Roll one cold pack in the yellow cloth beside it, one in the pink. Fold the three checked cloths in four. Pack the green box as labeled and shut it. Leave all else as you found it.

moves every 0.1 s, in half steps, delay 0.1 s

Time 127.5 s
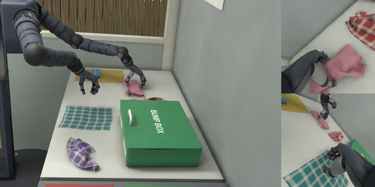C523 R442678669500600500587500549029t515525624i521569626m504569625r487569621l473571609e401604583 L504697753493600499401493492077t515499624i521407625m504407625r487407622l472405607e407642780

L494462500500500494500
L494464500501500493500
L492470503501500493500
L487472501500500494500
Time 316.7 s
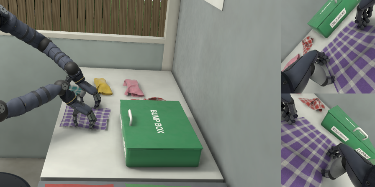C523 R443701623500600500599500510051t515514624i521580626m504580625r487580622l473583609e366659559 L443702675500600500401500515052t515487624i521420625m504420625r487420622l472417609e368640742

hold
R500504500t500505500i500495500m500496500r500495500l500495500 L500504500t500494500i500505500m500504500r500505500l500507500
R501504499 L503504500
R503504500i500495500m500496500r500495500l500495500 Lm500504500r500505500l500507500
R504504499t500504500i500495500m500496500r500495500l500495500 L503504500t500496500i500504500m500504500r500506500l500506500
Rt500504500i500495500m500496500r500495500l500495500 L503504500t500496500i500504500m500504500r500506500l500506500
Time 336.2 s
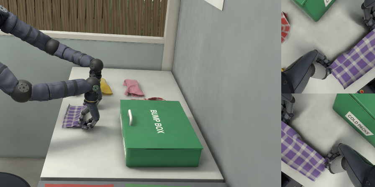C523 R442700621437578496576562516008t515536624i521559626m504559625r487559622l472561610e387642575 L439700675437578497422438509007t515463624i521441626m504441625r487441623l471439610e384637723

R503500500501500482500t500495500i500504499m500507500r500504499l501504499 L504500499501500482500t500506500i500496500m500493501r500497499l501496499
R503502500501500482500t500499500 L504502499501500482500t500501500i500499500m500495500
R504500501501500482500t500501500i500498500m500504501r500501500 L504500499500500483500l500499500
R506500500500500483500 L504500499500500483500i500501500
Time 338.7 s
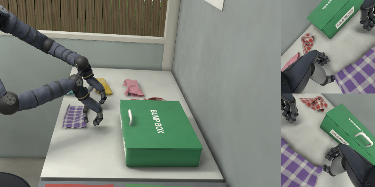C523 R452694622487599500598513518021t515529624i521565625m504565625r487566622l473567609e377650561 L450694675487599500401487508050t515486625i521420625m504420625r488421622l472419609e374639736

R500474494500500494500 L496478496500518494500
R496476490500500494500 L490480493500526497500
R493480484 L486484489499530499500
R491482480501500496500 L482486484497532497500
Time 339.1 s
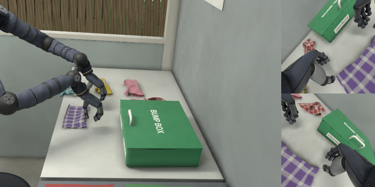C523 R453689621492600499598508518021t515529624i521565625m504565625r487566622l473567609e377649558 L449690675491600501402491520051t515486625i521419625m504420625r487420622l472418609e374637738

R490482476501500496500 L477486480499532496500
R489482472500500494500 L475486480500530497500
R489484469 L473488479500530497500
R489486469500500497500 L475490477499532499500
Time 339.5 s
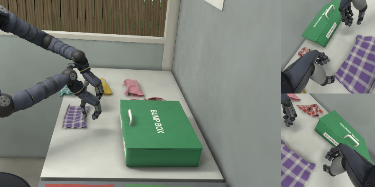C523 R451685616495600500598505518021t515529624i521565625m504565625r487566622l473567609e375649553 L445687671494600502410493542051t515486625i521419625m504420625r487420622l472418609e373636741

R489486469500500497500 L475492477499530499500
R491488469500502494500 L476494476499530496500
R491488469 L477496477499530496500
R493490470500500497500 L480498477499530499500
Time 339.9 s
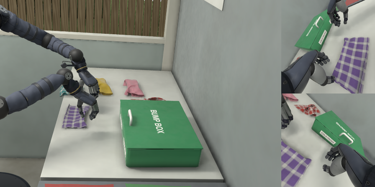C523 R449682609499600500599501517021t515529624i521565625m504565625r487566622l473567609e371649546 L440685666497600503421496562051t515486625i521419625m504420625r487420622l472418609e372634743

R494490469 L484498479499532499500e508488500
R496490470 L484502479499532499500
R497490469 L486502480499530501500
R496490470 L484504479499530501500
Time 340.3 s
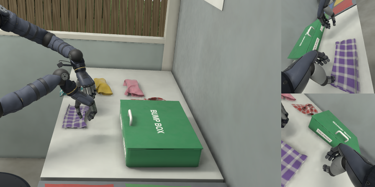C523 R448680602500600500599500517021t515529624i521565625m504565625r487566622l473567609e368648541 L436685662499600503438497578051t515486625i521419625m504420625r487419622l472418609e373633743

R496490470 L486504477497530500500
R496492467 L486508477499530499500
R497492466 L489508477499530499500
R497492466 L487510476500532500500
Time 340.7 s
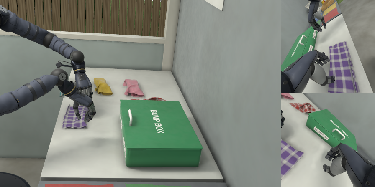C523 R447678596500600500599500517021t515529624i521565625m504565625r487566622l473567609e366646536 L433686657499600502457498590051t515486625i521419625m504420625r487419622l472418609e375633741

R497494466 L489510475499532501500
R499494465 L489512475499530501500
R497494466 L489512477499528499500
R499496467e489484475 L490512479499526499500
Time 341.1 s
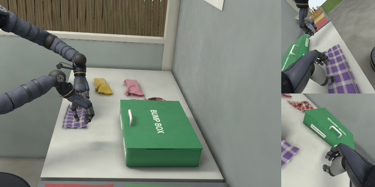C523 R446677589500600500599500517021t515529624i521565625m504565625r487566622l473567609e363644531 L430688651499600501479499598051t515486625i521419625m504420625r487419622l472418609e378634736

R499498476 L493510484500520500500
R500498483 L497508489500514500500
R500498492 L499504493
L499502499
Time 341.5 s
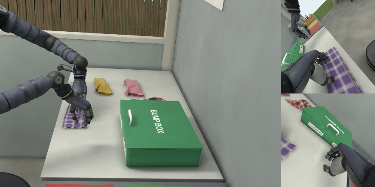C523 R446676583500600500599500517021t515529624i521565625m504565625r487566622l473567609e361641527 L429690648500600501494499600051t515486625i521419625m504420625r487419622l472418609e380635732

hold
R500500500
L500500500
L500506500
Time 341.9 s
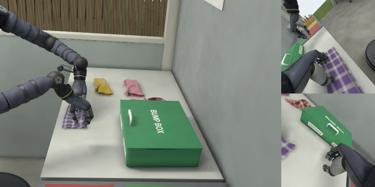C523 R446676583500600500599500517021t515529624i521565625m504565625r487566622l473567609e361641527 L429691648500600501494499600051t515486625i521419625m504420625r487419622l472418609e380635732

L500514500
L501522499
L501526499
L500526500500498500500
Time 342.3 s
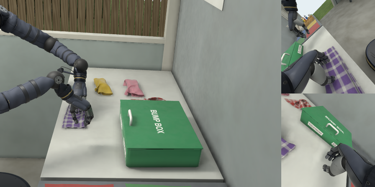C523 R446676583500600500599500517021t515529624i521565625m504565625r487566622l473567609e361641527 L429694647500600501494499600051t515486625i521419625m504420625r487419622l472418609e380636731

L500524500
L500522500
L500518500
L500514500
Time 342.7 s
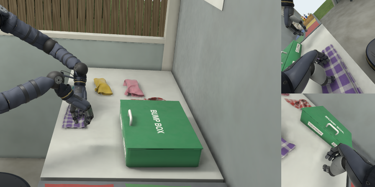C523 R446676583500600500599500517021t515529624i521565625m504565625r487566622l473567609e361641527 L429699647500600501494499600051t515486625i521419625m504420625r487419622l472418609e379639730

L500512500
L500508500
L500506500
hold
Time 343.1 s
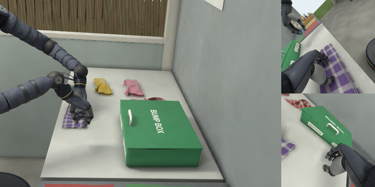C523 R446676583500600500599500517021t515529624i521565625m504565625r487566622l473567609e361641527 L429701647500600501494499600051t515486625i521419625m504420625r487419622l472418609e379640729

hold
L499502501
Lm499499500
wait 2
L500502497t500495500i500505500m500505500r500505500l500504500
hold
L500502497r500505500l500504500
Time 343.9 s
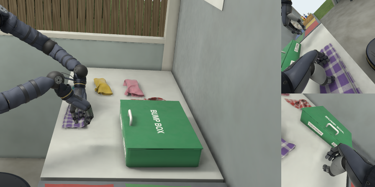C523 R446676583500600500599500517021t515529624i521565625m504565625r487566622l473567609e361641527 L429701647500600500494500600050t515486625i521420625m504421625r487420622l472418609e378640729

L500502497t500495500i500505500m500505500r500506500l500504500
Li500505500m500505500r500506500l500505500
L501502499t500496500i500505500r500506500
L501502499t500495500i500505500m500505500r500506500l500505500
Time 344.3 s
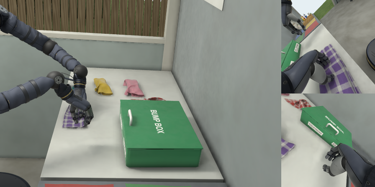C523 R446676583500600500599500517021t515529624i521565625m504565625r487566622l473567609e361641527 L429701646500600500494500600039t515480625i521426625m504427625r487428622l473424609e379640729

L500502497t500495500i500505500m500505500r500506500l500505500
L500502497t500495500i500505500r500506500l500505500
L500502497t500494500i500505500m500505500r500506500l500505500
L500502497t500494500i500505500m500505500r500506500l500505500
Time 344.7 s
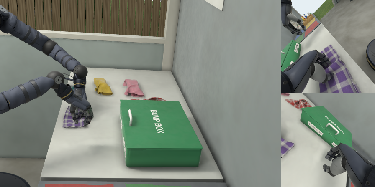C523 R446676583500600500599500517021t515529624i521565625m504565625r487566622l473567609e361641527 L429701646500600500494500600028t515475625i521431625m504433625r487435622l473430609e379640728

L500502497t500494500i500505500r500506500l500505500
L500502497t500494500i501505500m500505500r500506500l500505500
L500502497t500494500i501505500m500505500r500506499l500505500
L500502497t500494499i500505500m500505500r500506499l500505500
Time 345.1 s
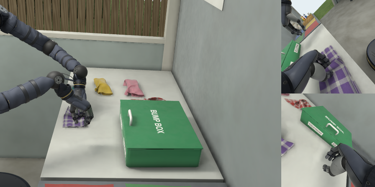C523 R446676583500600500599500517021t515529624i521565625m504565625r487566622l473567609e361641527 L429701645500600501494499600017t515469625i521437625m504438625r487442622l473436609e379640728

L500502497t501493499i500505500m500505500r500506500l500505500
L500502497t501494500i500506500m500505500r500505500l500505500
L500504497i500506500m500506500r500505500l500505500
L500504497t500493499i500507499m500506499l500505500
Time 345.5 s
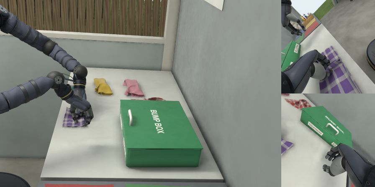C523 R446676583500600500599500517021t515529624i521565625m504565625r487566622l473567609e361641527 L429701644500600501494499600007t515464625i521442626m504443626r487449622l473442609e379640727

L500504497t500491499i500507499m500506499l500506500
L500504497t500494499i500507498m500506499l500506500e504496499
L500504497t500495498i500507498m500506499
L500504497t500492498i499504499m501502499
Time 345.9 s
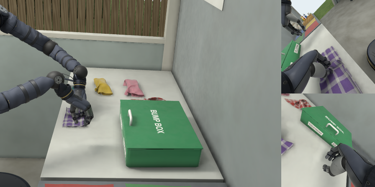C523 R446676583500600500599500517021t515529624i521565625m504565625r487566622l473567609e361641527 L429701644500600501494499600001t515464626i522447626m503447626r487452622l472449610e380640727

L501504496t501486496i499505498m501503498
L501504496t501483495i499506498m501503498
L500504494
hold
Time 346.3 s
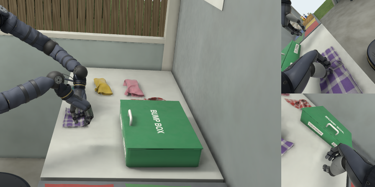C523 R446676583500600500599500517021t515529624i521565625m504565625r487566622l473567609e361641527 L429701643500600501494499600001t515463626i521447626m504448626r487453622l473451609e380640726

L500504494
hold
L500504497
L500504497
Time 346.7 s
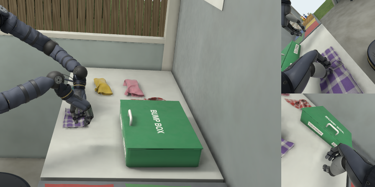C523 R446676583500600500599500517021t515529624i521565625m504565625r487566622l473567609e361641527 L429701642500600501494499600001t515463626i522447626m504448626r487453622l473451609e381640725

L501504496
hold
L500504500
hold
